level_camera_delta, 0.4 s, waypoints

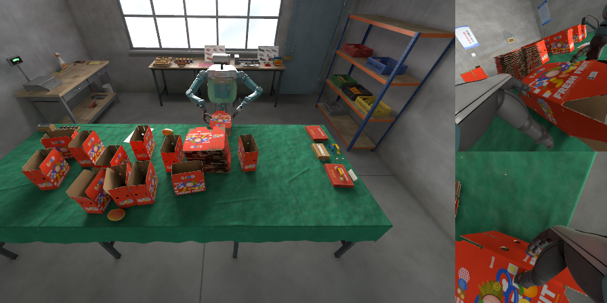R -194 1220 1873, 77 39 -50, -46 89 -2, 58, tips 16 8 124, 21 80 125, 4 82 125. L 100 1174 1919, -45 89 -4, 39 24 89, 96, tips 15 12 123, 21 -105 124, 4 -106 126. Base. Camera 1322, 1 67 74, 100 -1 0

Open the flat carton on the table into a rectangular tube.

R499502500500500500496t499505500i500500500m500499501 L440509503494513494500t500500500i500499500m500499500 B500500500
